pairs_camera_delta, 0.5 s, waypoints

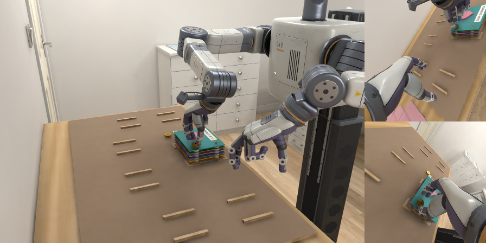R 38 51 989, 2 92 39, -47 -33 82, 31, tips 15 24 124, 24 71 126, 6 71 125, -10 40 66, -21 39 59. L 173 97 727, 2 92 39, 97 8 -23, 85, tips 15 4 124, 23 -96 126, 6 -97 125, -10 -40 66, -21 -39 59. Base. Camera 518, -2 -92 -39

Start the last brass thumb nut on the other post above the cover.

R: position x=-16 y=-67 z=+36 rotation rx=-0.4 ry=-16.4 rz=-6.7 grip=+2 thumb thumb_x=+0 thumb_y=-2 thumb_z=+0 index index_x=+0 index_y=+1 index_z=+0 middle middle_x=+0 middle_y=+1 middle_z=+0 ring ring_x=+0 ring_y=+0 ring_z=-1 little little_x=-1 little_y=+0 little_z=-1 | L: position x=-55 y=-34 z=+102 rotation rx=-0.1 ry=-1.0 rz=-0.4 grip=-43 thumb thumb_x=+0 thumb_y=-23 thumb_z=+0 index index_x=+0 index_y=+22 index_z=+0 middle middle_x=+0 middle_y=+22 middle_z=+0 ring ring_x=+0 ring_y=-1 ring_z=+0 little little_x=+0 little_y=+0 little_z=+0 | base forward=+0 left=+0 turn_left=+0.0
